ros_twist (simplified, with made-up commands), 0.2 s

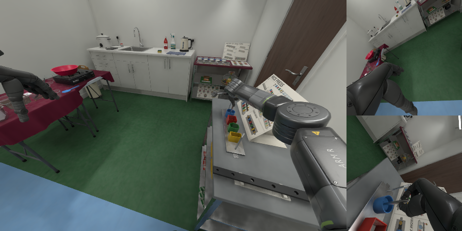R 737 -471 118, 0 -44 -90, 93 -34 16, 0, tips 15 37 124, 16 57 125, 6 45 64, -10 42 58, -22 41 53. L 472 370 324, 0 0 -100, -100 0 0, 96, tips 15 12 123, 21 -106 124, 4 -106 125, -13 -107 122, -28 -104 102. Base. Head -6 33. Camera 135 -8 527, 78 -8 -62, -10 -100 1

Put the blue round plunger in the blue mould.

right_twist: {linear: {x: -0.001, y: -0.003, z: -0.019}, angular: {x: 0.00, y: 0.00, z: 0.00}}
right_gripper: {position: 0.000}
right_thumb: {thumb_x: 0.000, thumb_y: 0.000, thumb_z: 0.000}
right_index: {index_x: 0.000, index_y: 0.000, index_z: 0.000}
right_middle: {middle_x: 0.000, middle_y: 0.000, middle_z: 0.000}
right_ring: {ring_x: 0.000, ring_y: 0.000, ring_z: 0.000}
right_little: {little_x: 0.000, little_y: 0.000, little_z: 0.000}
left_twist: {linear: {x: 0.000, y: 0.000, z: 0.000}, angular: {x: 0.00, y: 0.00, z: 0.00}}
left_gripper: {position: 0.096}
left_thumb: {thumb_x: 0.000, thumb_y: 0.000, thumb_z: 0.000}
left_index: {index_x: 0.000, index_y: 0.000, index_z: 0.000}
left_middle: {middle_x: 0.000, middle_y: 0.000, middle_z: 0.000}
left_ring: {ring_x: 0.000, ring_y: 0.000, ring_z: 0.000}
left_little: {little_x: 0.000, little_y: 0.000, little_z: 0.000}
cmd_vel: {linear: {x: 0.000, y: 0.000}, angular: {z: 0.00}}
head: {pan: 0.00, tilt: 0.00}
